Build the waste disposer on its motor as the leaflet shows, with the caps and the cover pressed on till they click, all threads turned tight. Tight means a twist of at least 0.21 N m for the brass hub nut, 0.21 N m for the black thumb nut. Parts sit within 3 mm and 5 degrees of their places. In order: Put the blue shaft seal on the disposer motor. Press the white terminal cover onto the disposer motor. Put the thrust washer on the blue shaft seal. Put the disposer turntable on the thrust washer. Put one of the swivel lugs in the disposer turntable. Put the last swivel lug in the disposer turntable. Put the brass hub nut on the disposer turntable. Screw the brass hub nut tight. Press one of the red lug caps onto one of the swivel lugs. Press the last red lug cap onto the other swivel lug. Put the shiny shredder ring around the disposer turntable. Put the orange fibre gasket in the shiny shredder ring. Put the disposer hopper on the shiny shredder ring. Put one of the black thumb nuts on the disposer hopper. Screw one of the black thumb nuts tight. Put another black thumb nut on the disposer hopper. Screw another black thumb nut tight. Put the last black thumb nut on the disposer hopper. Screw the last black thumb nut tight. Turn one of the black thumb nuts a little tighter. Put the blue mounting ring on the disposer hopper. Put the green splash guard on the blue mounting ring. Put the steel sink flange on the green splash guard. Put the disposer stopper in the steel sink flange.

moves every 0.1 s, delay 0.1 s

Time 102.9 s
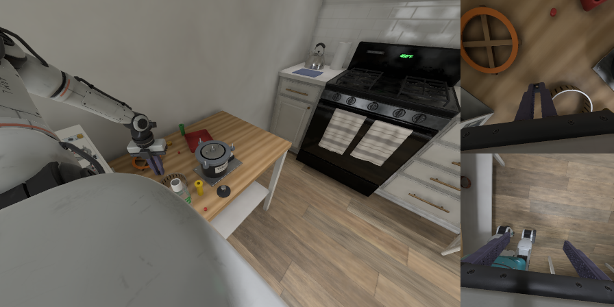C542 R582551237500600500571500429128e608496167 L424628366500600501599500511013e406506320 E545542

L501450500e503470481
L506454500499502500500e502476482
L512461501500506500500e502482486
L523472502500511500500
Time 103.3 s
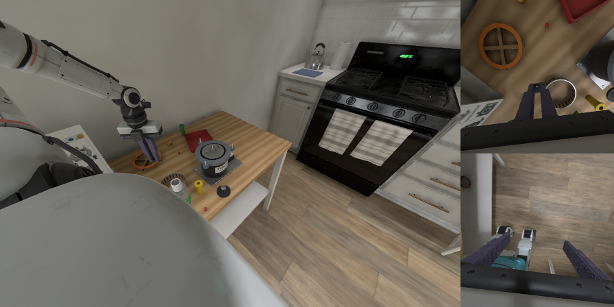C542 R582551237500600500571500429128e608496167 L426608366500600501600500508013e407494312 E545542

L532483503499515500500
L536489504499516500500
L538490504500517500500
L539490503500518499500
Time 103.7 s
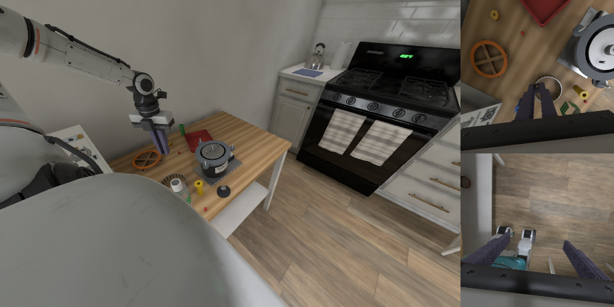C542 R582552237500600500571500429128e609496167 L440600368499600500599501485013e409492312 E545542

L538490503500518499500e508504512
L538490504500518499500e511504513
L538490504500518500500
L538490504500517500500
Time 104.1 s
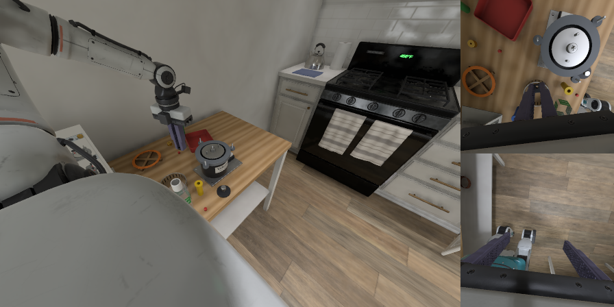C542 R582551237500600500571500429128e608496167 L457595369499600500591501458013e413493317 E545542

L538490503500517499500
L537493503500517499500
L534496503500515499500
L524505502500511499500
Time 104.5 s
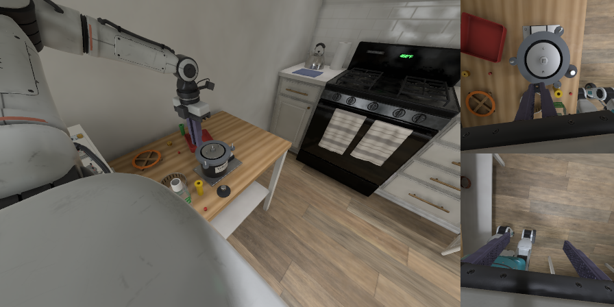C542 R582551237500600500571500429128e608496167 L473592370499600500577501436013e420496324 E545542

L513513502500506499500e511501508
L505513501e507501505
L502509500501501500500e502502503
L500505500e500502501
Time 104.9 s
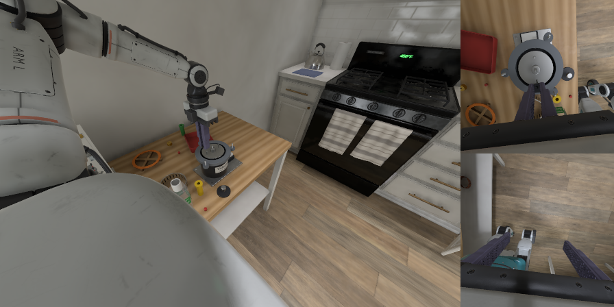C542 R582551237500600500571500429128e608496167 L479596371499600500572500430013e426497328 E545542

hold
hold
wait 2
L500501500
L500502500
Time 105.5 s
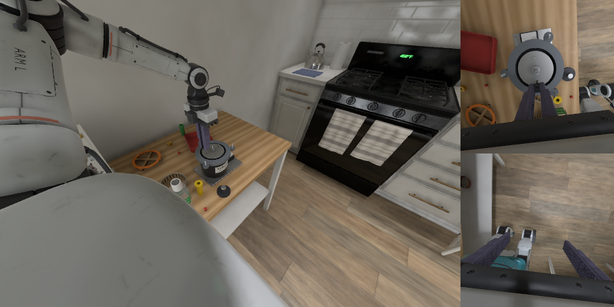C542 R582551237500600500571500429128e608496167 L479597371499600500571501430013e426497329 E545542

L500502500
L500502500
L500503499
L500503499
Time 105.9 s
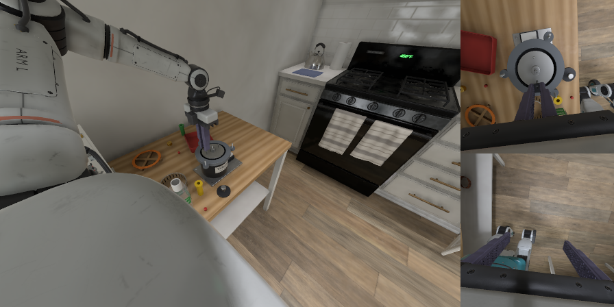C542 R582551237500600500571500429128e608496167 L479598371499600500571501430013e426497329 E545542

L500502500
L500502500
L500502500
L500503500
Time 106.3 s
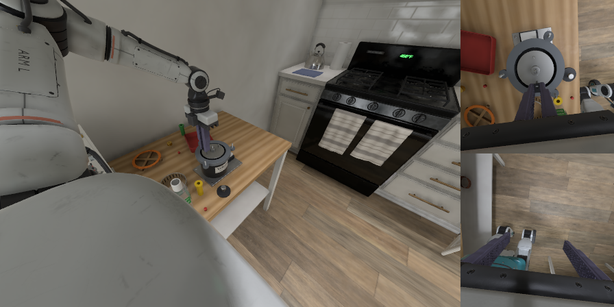C542 R582551237500600500571500429128e608496167 L479599371499600500571501430013e426498329 E545542

L500503500
L500502500
L500503500
L500504500
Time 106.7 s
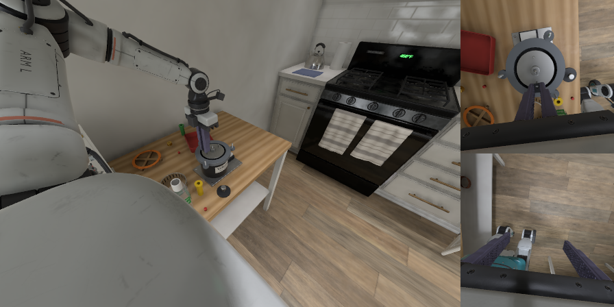C542 R582551237500600500571500429128e608496167 L478600371499600500571501430013e426498330 E545542

L500505500
L500505500
L500505500
L500504500
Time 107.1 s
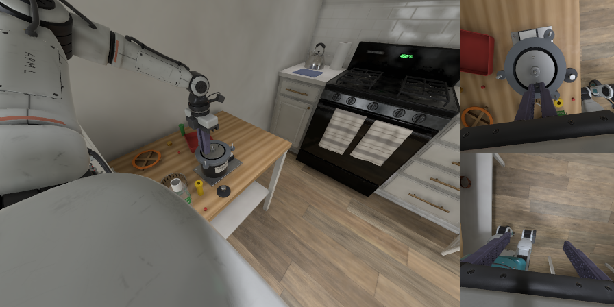C542 R582551237500600500571500429128e608496167 L479602371499600501571501430013e426499330 E545542

L499504500
L499502500499500500500
hold
hold
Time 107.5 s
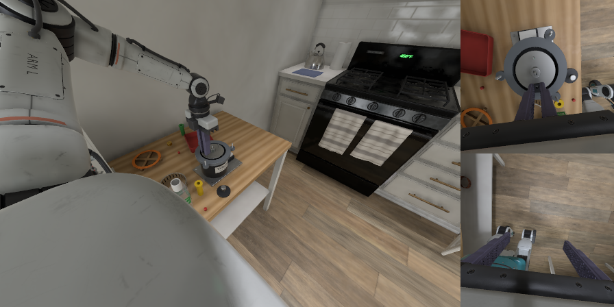C542 R582551237500600500571500429128e608496167 L478603371500600500571500430013e426500331 E545542

L500502499
L500503499
L500505499
L500506500
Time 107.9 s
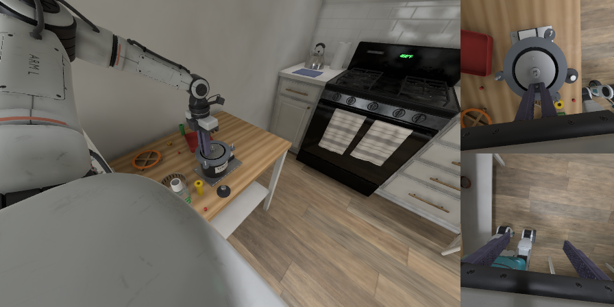C542 R582551237500600500571500429128e608496167 L479604371500600500571500430013e427500331 E545542

L500505500
L500503500
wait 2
L500500500500500500510
L500500500500500500509
hold
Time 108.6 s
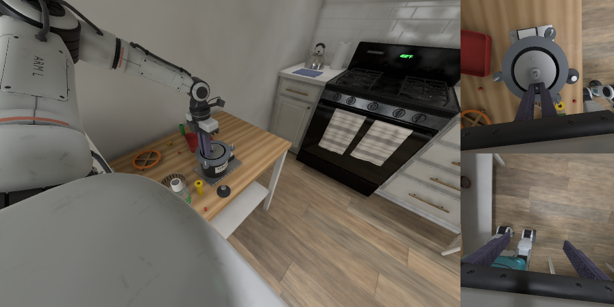C542 R582551237500600500571500429128e608496167 L479606371499600500571500430013e427501332 E545542

hold
hold
hold
L500497500
L500493500
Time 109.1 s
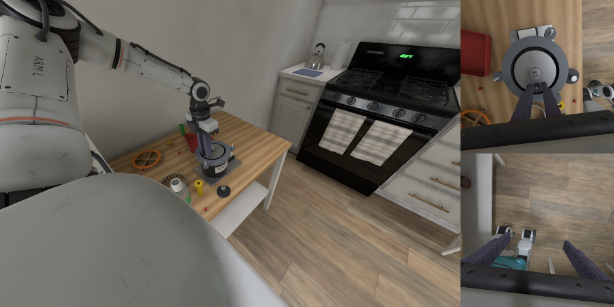C542 R582551237500600500571500429128e608496167 L479606371499600500571500430022e427501332 E545542

L501483499
L501471498500499500500e496487491
L506469492500498500500e498484489
L515477482500496500500e504484491
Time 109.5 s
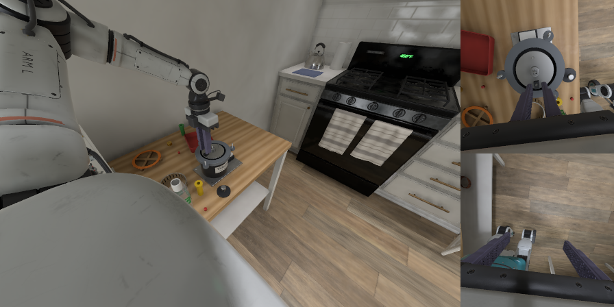C542 R582551237500600500571500429128e609496167 L479599371500600500572500430022e426498329 E545542

L523489472500494500500e511484494
L530499464500492500500e518483497
L532505459500491500500e524483499
L532507459499491499500e523489501
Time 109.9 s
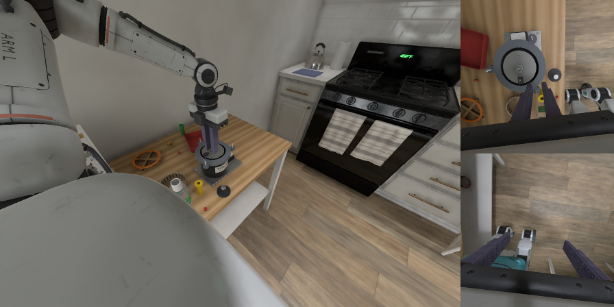C542 R582551237500600500571500429128e608496167 L488593359500600501578501437022e431490326 E545542

L528506465499492499500e515500506
L521504474499494499500e508507508
L513502485499496499500e503506506
Le500504503
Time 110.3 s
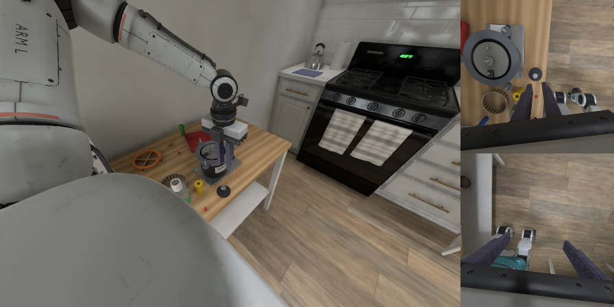C542 R582552237500600500571500429128e608496167 L500595344499600500585501447022e439488328 E545542

L501501499
hold
hold
B496500500
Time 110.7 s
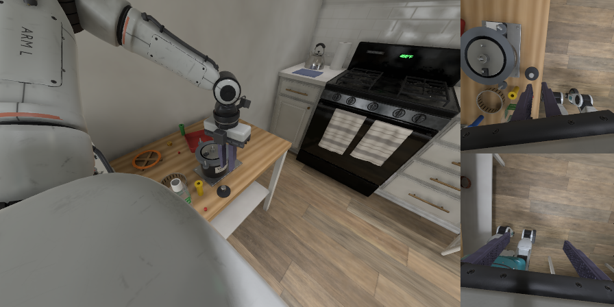C542 R582552237500600500571500429128e609496167 L502596342500600500585500448022e439489329 E545542

B486500499
B473500497
B460500495
B449500494
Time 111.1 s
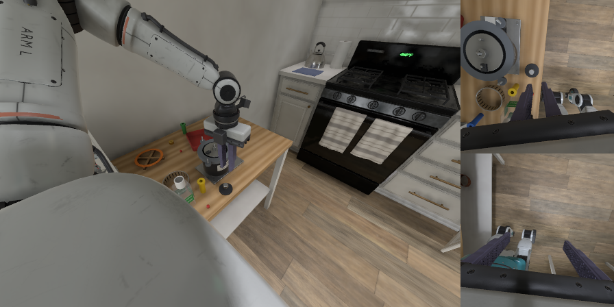C543 R582552237500600500571500429128e607496165 L501596342500600499585500448022e437489327 E545542

B443500494
B441501493
B442501493
B448500494
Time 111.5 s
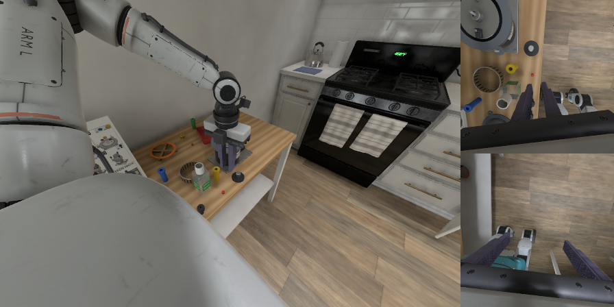C542 R582552237500600500571500429128e609496167 L502596342500600500585500448022e439489329 E545542

B457500495
B468500496
B482500498
B492500500
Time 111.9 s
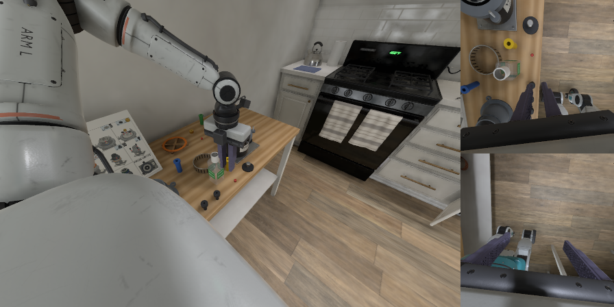C542 R583551237500600500571500429128e609496168 L502595342500600500585500448022e439489329 E545542

B490500502
B477500503
B462500505
B450500506
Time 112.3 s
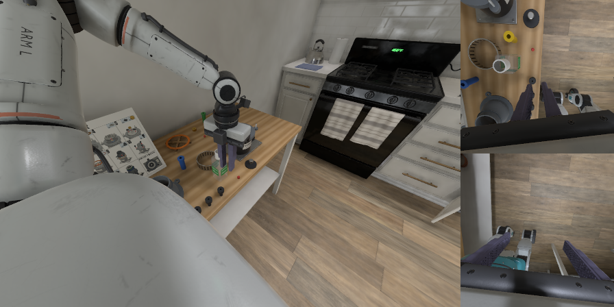C543 R582552237499600499571500429128e608496167 L501596342500600499585500448022e438489328 E545542

B443500507
B441499507
B443499507
B448500507
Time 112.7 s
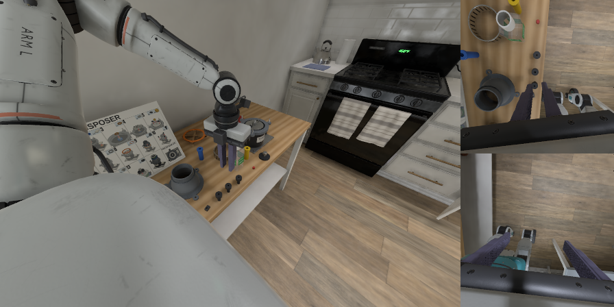C542 R582552237500600500571500429128e609496167 L502596342500600500585500448022e439489329 E545542

B457500506
B470500504
B485500502
hold
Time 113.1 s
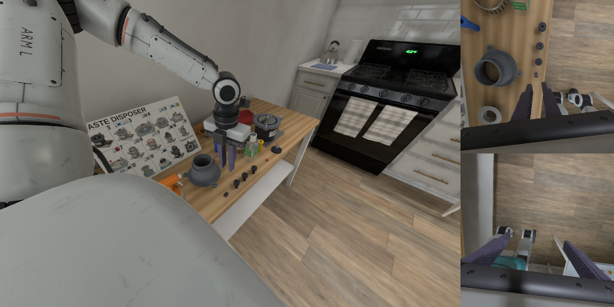C542 R583551237500600500571500429128e609496168 L502595342500600500585500448022e439489329 E545542

hold
hold
hold
hold
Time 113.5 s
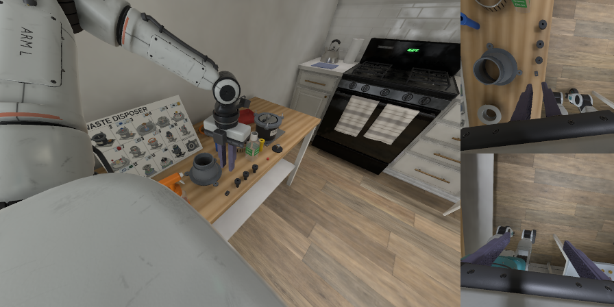C542 R582552237500600500571500429128e608496167 L501596342500600500585500448022e438489329 E545542

hold
hold
L499506500500501500508
L498514500500503500500
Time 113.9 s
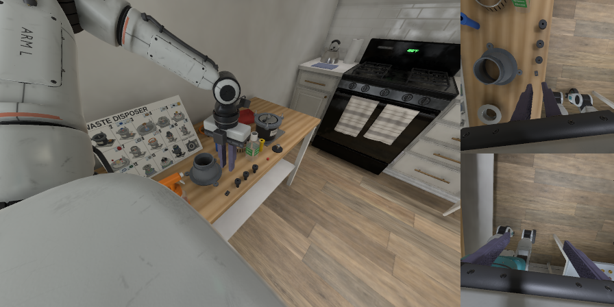C542 R582552237500600500571500429128e609496167 L502596342500600500585500448022e439489329 E545542

L498527501500503500500
L498537501
L499542500501501500500e515518515
L500541500e512523516
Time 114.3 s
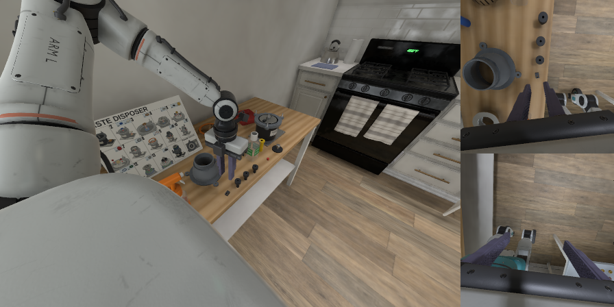C542 R582552237500600500571500429128e608496167 L501609343500600500583500445030e442493333 E545542

L500532500
L500521500
L501509500
L500502500
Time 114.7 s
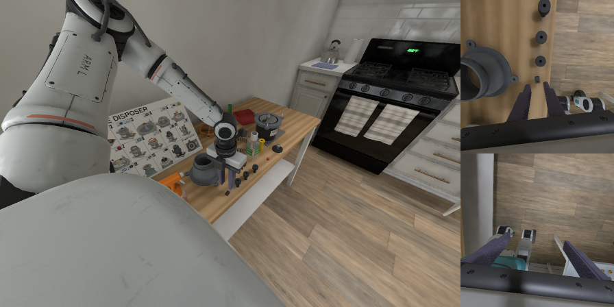C542 R582551237500600500571500429128e608496167 L501621342500600500583501444030e448501338 E545542

hold
hold
L500505500
L501511501
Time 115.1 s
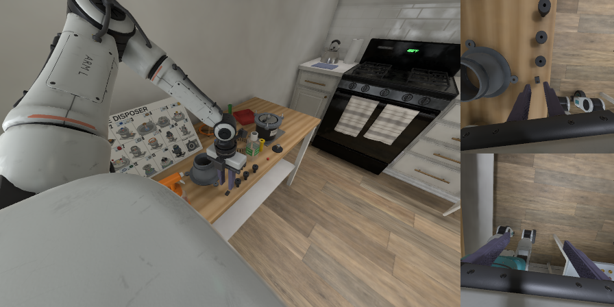C542 R582551237500600500571500429128e609496167 L501622343500600501583500445030e448501338 E545542

L501519501499499500500
L500524500
L500525501500499500500
L501522501
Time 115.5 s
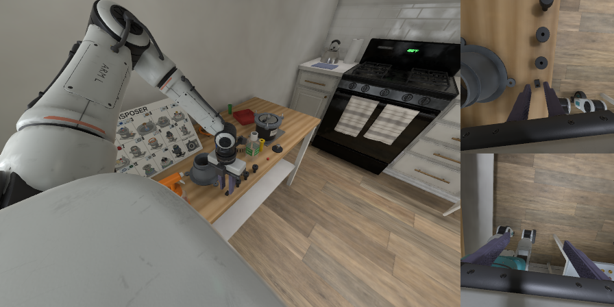C542 R582551237500600500571500429128e608496167 L501631343499600500584500445030e452505340 E545542

L501515500
L500508500
hold
hold
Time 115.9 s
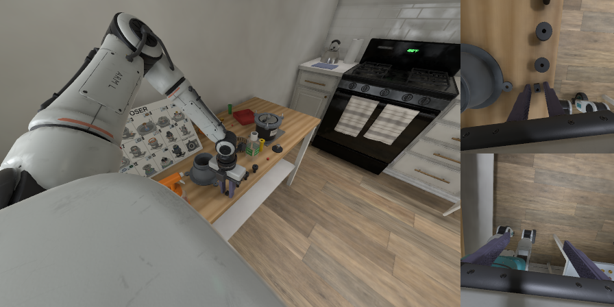C542 R582551237500600500571500429128e608496167 L501637343499600500584500446030e456509342 E545542

hold
hold
L500500500500500499470
hold
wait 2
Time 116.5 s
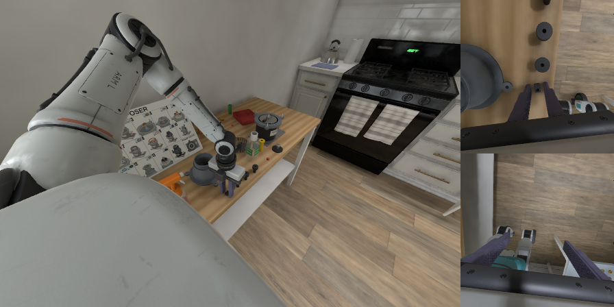C542 R582551237500600500571500429128e609496167 L501637343500600500584500446018e456509342 E545542

L500499500
L500496500
L500490500
L500478500
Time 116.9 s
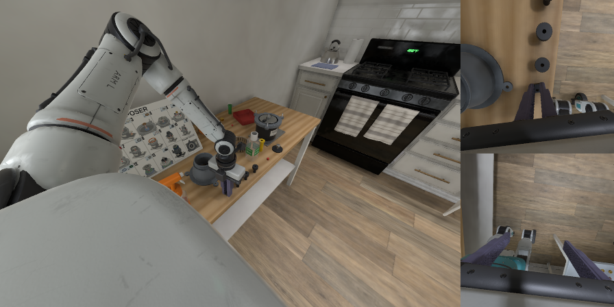C542 R582551237500600500571500429128e608496167 L501636343500600500584500446013e455508342 E545542

L499466500
L499457502500500501500
L497454506500501501500
L494456515500503501500
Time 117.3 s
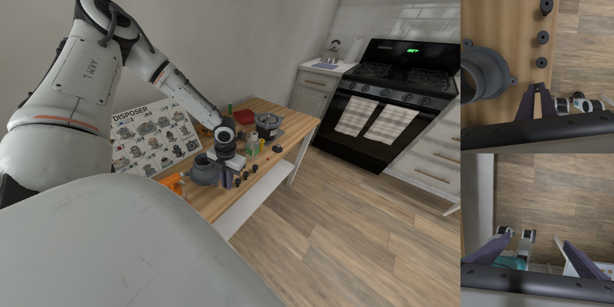C542 R582551237500600500571500429128e609496167 L501622343500600500584500446013e447502338 E545542

L490461523499504501500
L488463530499505500500
L487464534500506500500
L486465534501506501500
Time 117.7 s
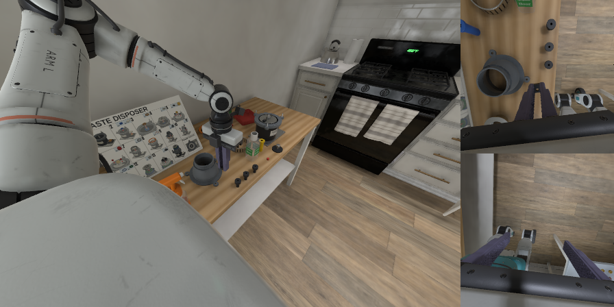C542 R582551237500600500571500429128e608496167 L497603353501600499581499441013e434499334 E545542

L487465534501506501500
L487465534501506501500
L487468531500506501500
L490475524500505501500
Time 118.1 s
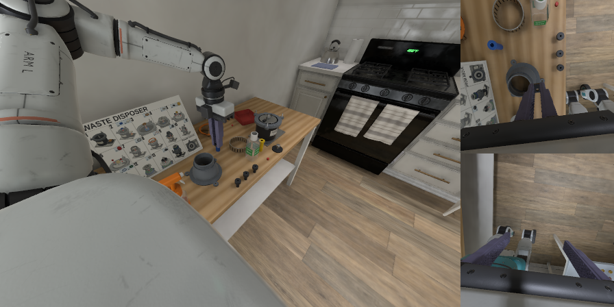C542 R582551237500600500571500429128e608496167 L491588368500600500575500433013e429499331 E545542

L494484516501503501500
L497492508
hold
L501500500500500500500
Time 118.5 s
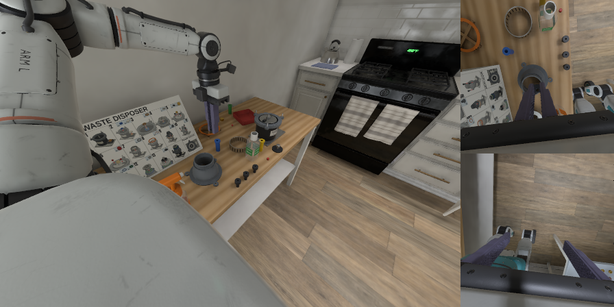C542 R582551237500600500571500429128e608496167 L488580375499600500571500430013e429498331 E545542

hold
B501500500
B505500500
B513500500
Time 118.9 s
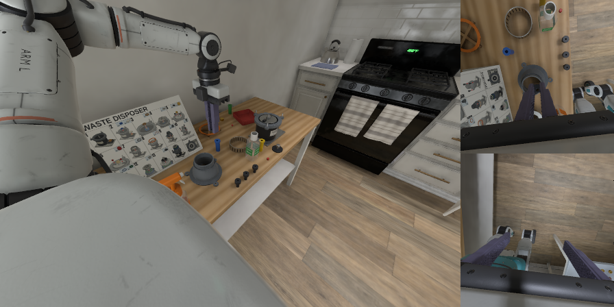C542 R582551237500600500571500429128e609496167 L488579375499600500571500430013e429498331 E545542

L500501501 B523500500
B532500501
B540500501
B547500501
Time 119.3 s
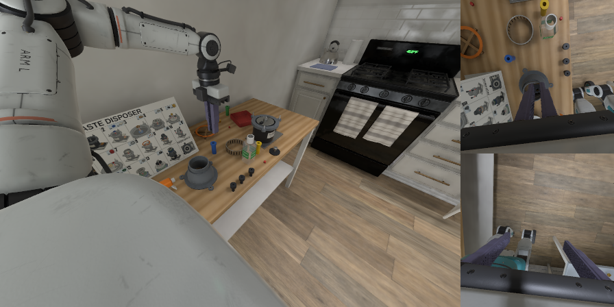C542 R582551237500600500571500429128e609496167 L488580376500600500571500430013e429498331 E545542

B553500500
B559500501
B563500501
B565500501
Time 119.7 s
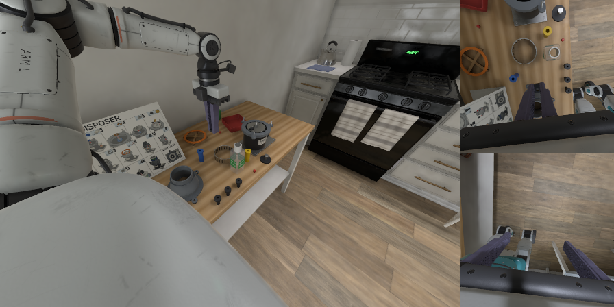C542 R583551237500600500571500429128e609496167 L488580376500600500571500430013e429498331 E545542

B567500501
B567500501
B566500501
B564500501
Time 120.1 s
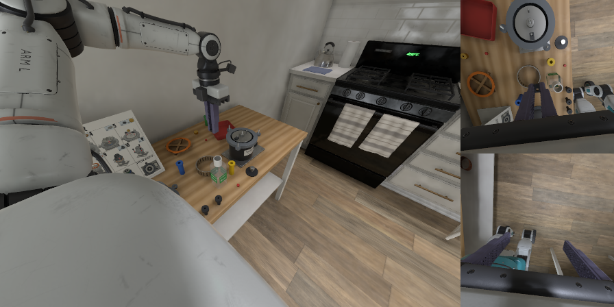C542 R582551237500600500571500429128e608496167 L488580375499600500571500430013e429498331 E545542

B560500501
B555500501
B549500500
B543500500
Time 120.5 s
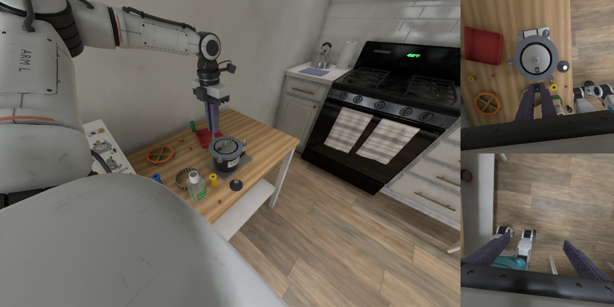C542 R582551237500600500571500429128e608496167 L488580375499600500571500430013e429498331 E545542

B535500501
B526500501
B517500500
B508500500
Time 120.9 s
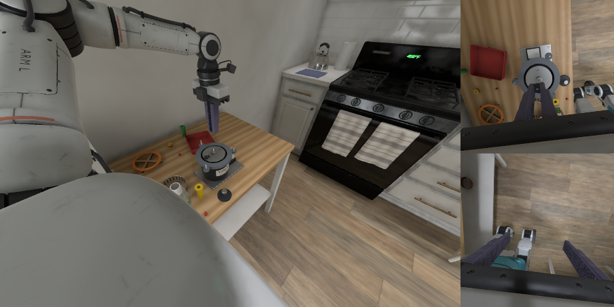C542 R582552237500600500571500429128e608496167 L488580375499600500571500430013e429498331 E545542

hold
hold
L501506501 B500500500
L504515502500501500500
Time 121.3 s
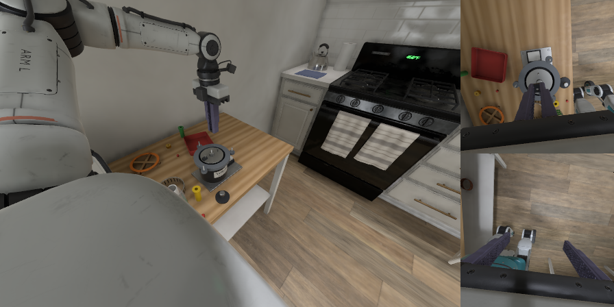C542 R582551237500600500571500429128e609496167 L488580375499600500571500430013e429498331 E545542

L506524503
L507530503
L505528503
L503523502501501499500
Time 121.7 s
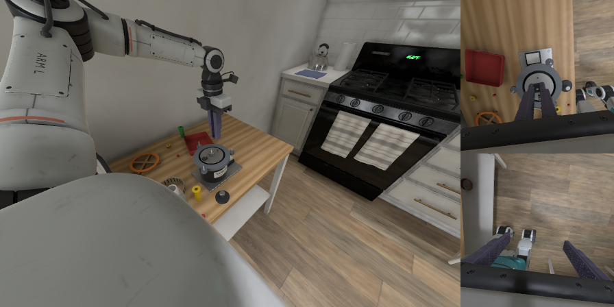C542 R582551237500600500571500429128e609496167 L490589376499600500570500429013e433501334 E545542

L501515500
L500508499500500500500
L500503500
hold
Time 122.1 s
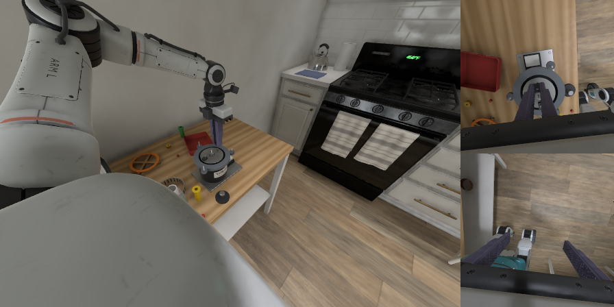C542 R582551237500600500571500429128e609496167 L491596377500600501570500429013e434503336 E545542

hold
hold
L500500500
L500501500
L500502500
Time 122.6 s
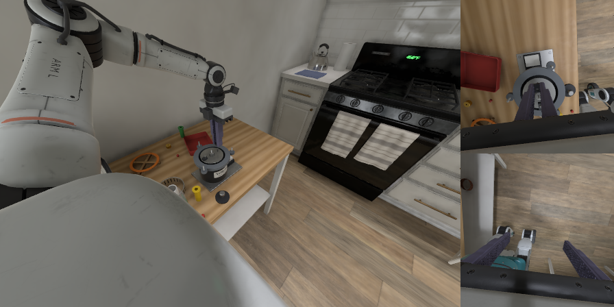C542 R582551237500600500571500429128e608496167 L491597377500600500570501429013e434503336 E545542

L500502500
L500502500
L500503500
L500503500
